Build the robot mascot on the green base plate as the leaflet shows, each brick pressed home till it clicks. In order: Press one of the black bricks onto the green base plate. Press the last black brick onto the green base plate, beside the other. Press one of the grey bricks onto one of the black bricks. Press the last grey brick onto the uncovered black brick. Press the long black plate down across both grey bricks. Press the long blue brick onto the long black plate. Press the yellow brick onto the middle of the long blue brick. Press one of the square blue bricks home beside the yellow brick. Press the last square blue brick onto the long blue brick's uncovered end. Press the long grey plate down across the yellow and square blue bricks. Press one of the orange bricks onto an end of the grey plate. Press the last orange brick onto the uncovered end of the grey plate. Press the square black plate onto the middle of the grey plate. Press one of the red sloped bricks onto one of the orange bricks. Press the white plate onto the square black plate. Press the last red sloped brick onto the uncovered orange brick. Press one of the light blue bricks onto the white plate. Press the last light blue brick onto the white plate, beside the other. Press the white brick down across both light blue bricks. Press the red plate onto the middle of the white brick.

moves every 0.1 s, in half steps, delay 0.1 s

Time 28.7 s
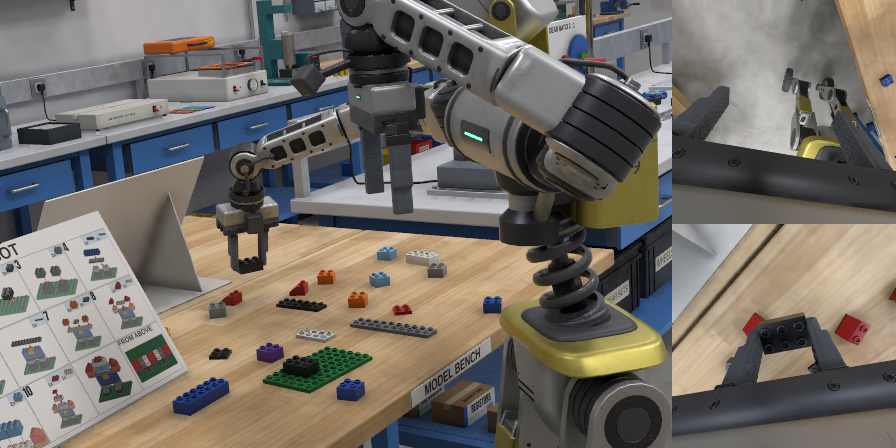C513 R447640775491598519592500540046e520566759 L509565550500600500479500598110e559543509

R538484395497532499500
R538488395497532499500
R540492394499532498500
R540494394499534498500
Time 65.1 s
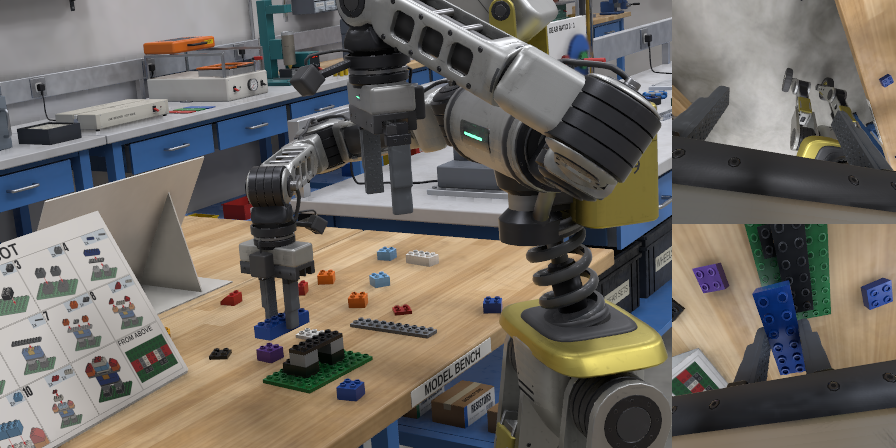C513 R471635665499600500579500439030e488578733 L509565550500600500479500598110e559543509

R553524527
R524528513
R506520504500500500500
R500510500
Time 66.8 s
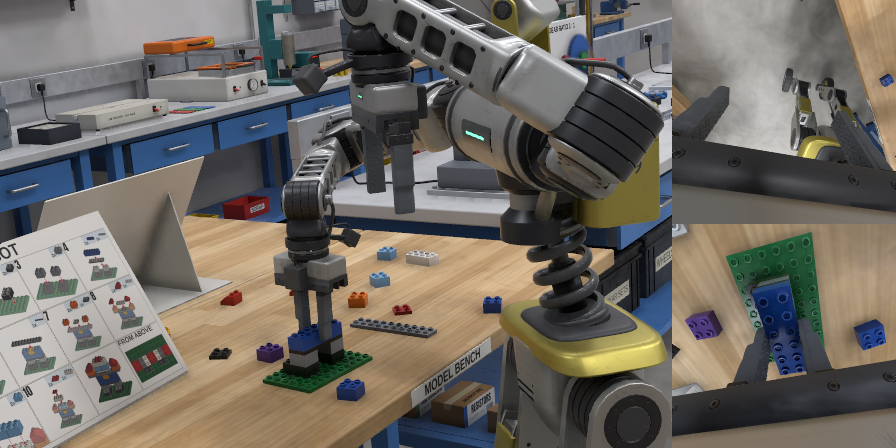C513 R480643670499600500578500438030e495580740 L510565550500600500479500598110e559543509

hold
R501516502e496498497
R501504502501500497524
R501502502
R500500500
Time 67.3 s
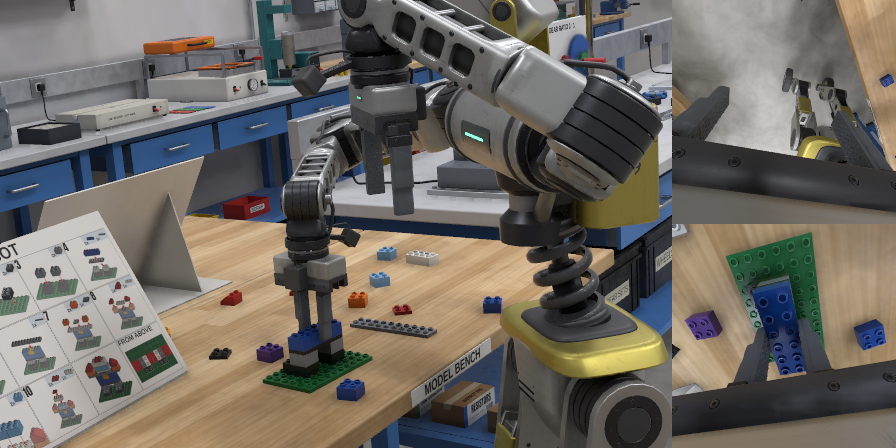C513 R480643670500600500578500438050e495580740 L509566550500600500479500598110e558543509

R502498499500500500500
R500496500
R500486500
R496470502500502500500
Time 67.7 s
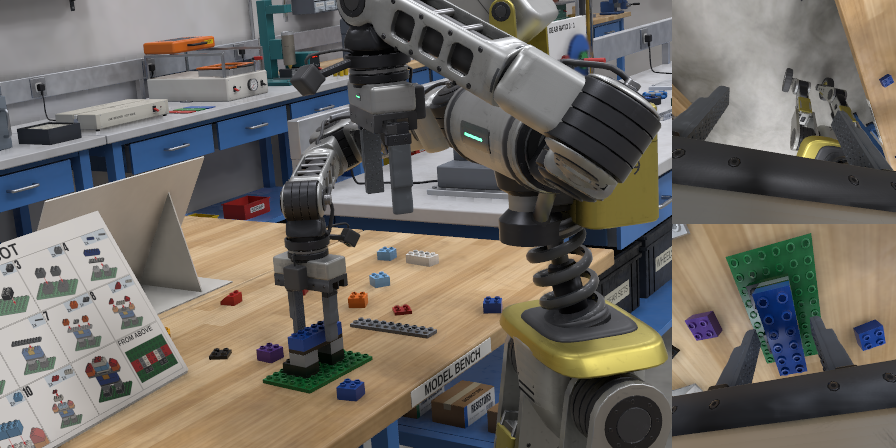C513 R480643670500600500578500438054e495579740 L509565550500600500479500598110e558543509

R486452511498506501500
R468444525498512501500
R442458541499522503500
R423480556497528504500
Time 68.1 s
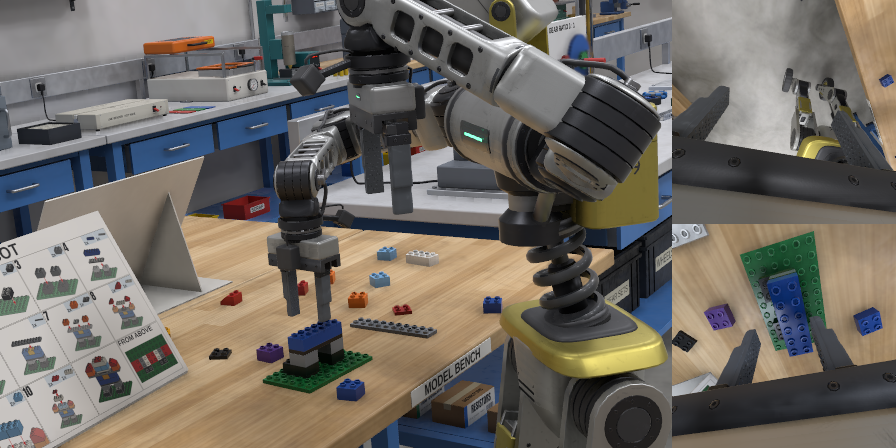C513 R477634672500600499575500434054e496575742 L509565550500600500479500598110e558543509

R413498564495530504500
R410506566495530504500
R412514565497528504500
R413518563498526505500
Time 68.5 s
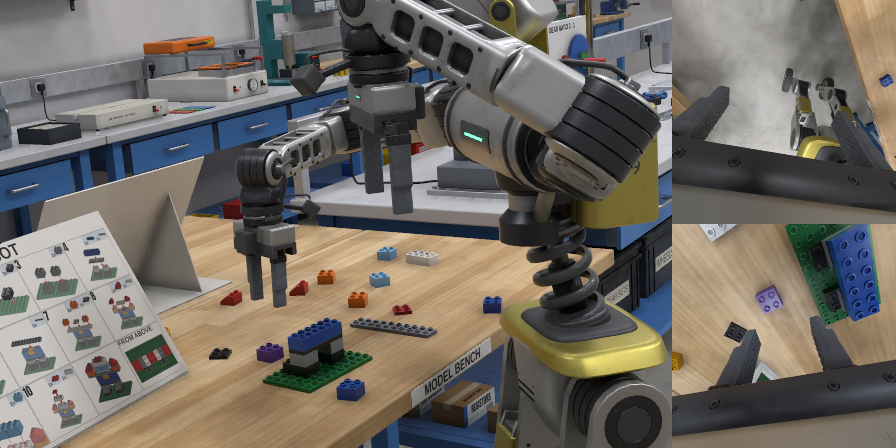C513 R457632687496600497557499418054e501573747 L509565550500600500479500598110e559543509

R413524563499526507500
R414528562497524508500
R414530562497522508500
R414532562497522508500
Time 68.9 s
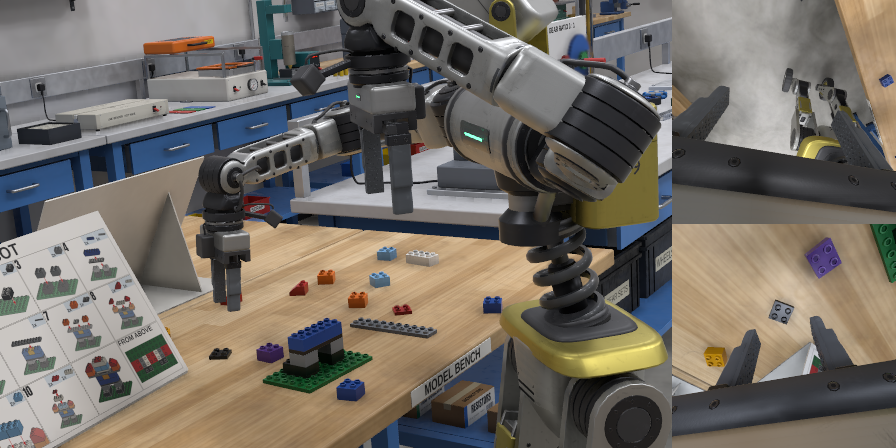C513 R441637699492600496543500410054e501574747 L509565550500600500479500598110e559543509

R414534560498522510500
R414534560498520510500
R417530558498518510500e472510469
R425528552498518510500
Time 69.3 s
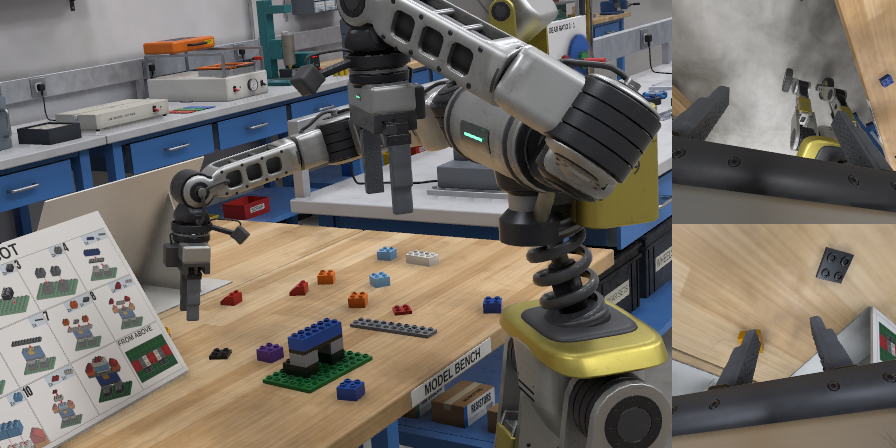C513 R423643712486599496528500404054e496577742 L509565550500600500479500598110e559543509

R443522539500514509500
R463516525501510506500
R481508511
hold
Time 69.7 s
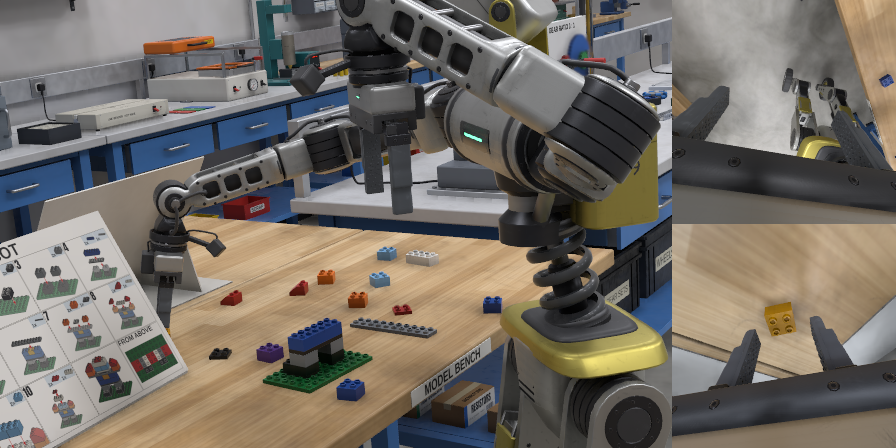C513 R411648721481598496518500402054e491579736 L509565550500600500479500598110e558543509

hold
hold
R501514497500500500493
R501528497500500500492
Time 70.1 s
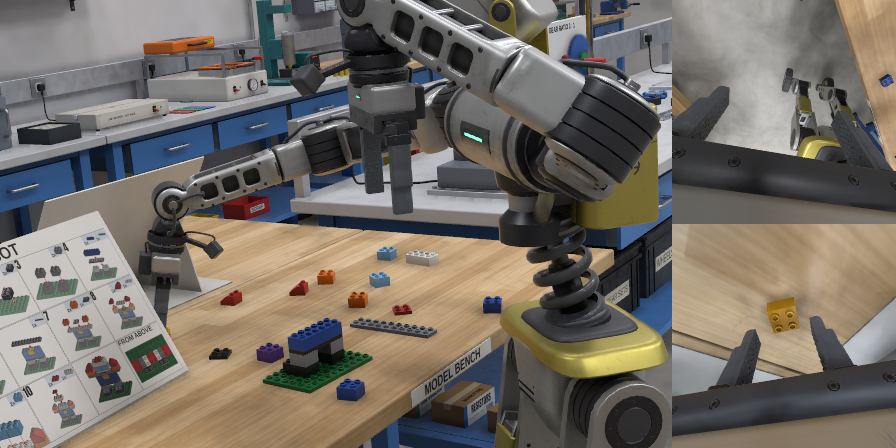C513 R410648721480598497517500401054e490579735 L509565550500600500479500598110e558543509

R499534498
R498530501
R502518499
R500506500
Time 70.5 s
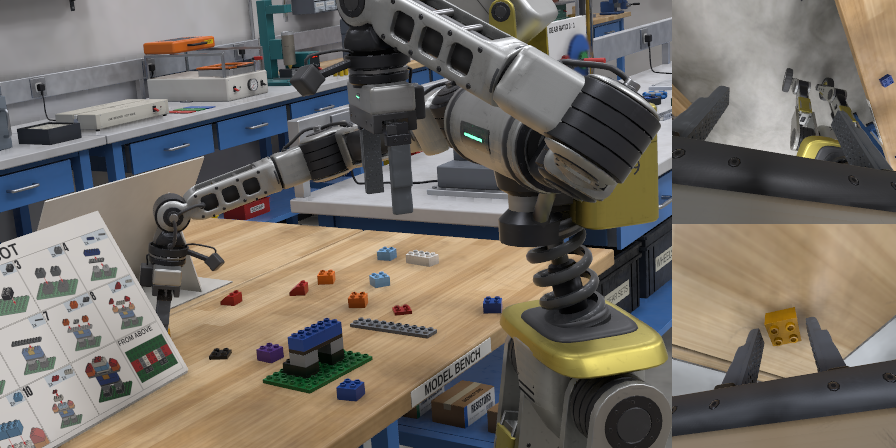C513 R410654721480598497517500402046e490582733 L509565550500600500479500598110e558543509

hold
R500500500500500500460
R500498500500500500460
R500498500500500500469
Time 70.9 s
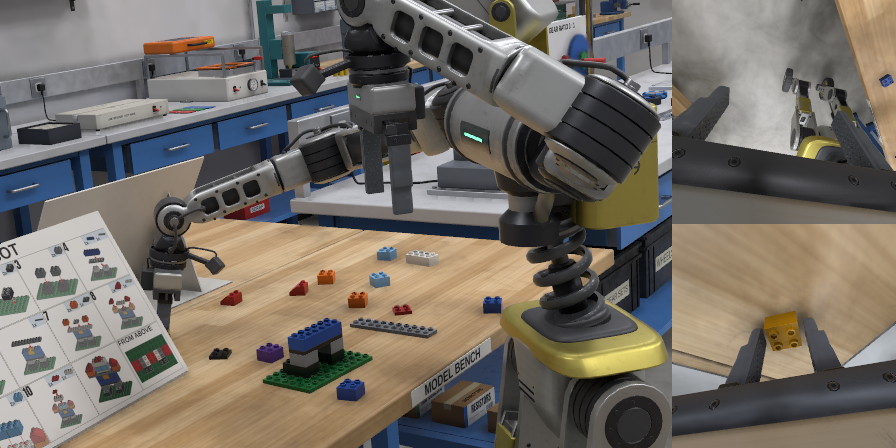C513 R410655721480598497517500402031e490582733 L509565550500600500479500598110e558543509

hold
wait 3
R500488500
R502474499
R507454492500498500500
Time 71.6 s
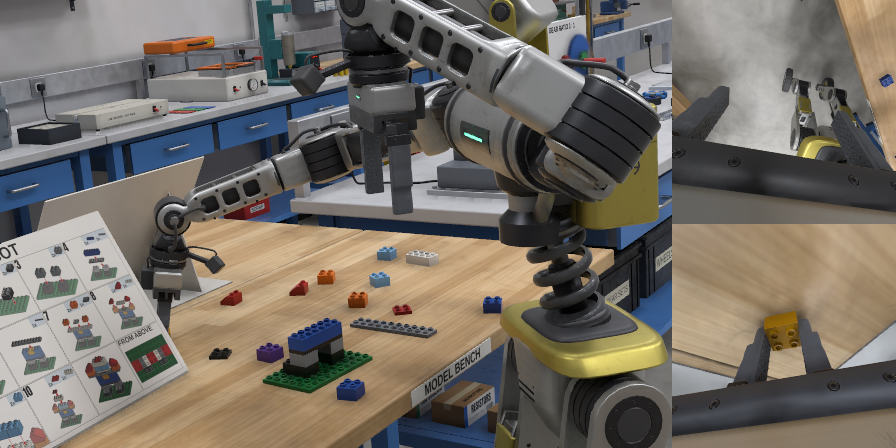C513 R410654721480598497517500402030e490582733 L509565550500600500479500598110e558543509

R517444480500494500500
R536444460500488500500
R554454442500480500500
R565464433499476498500
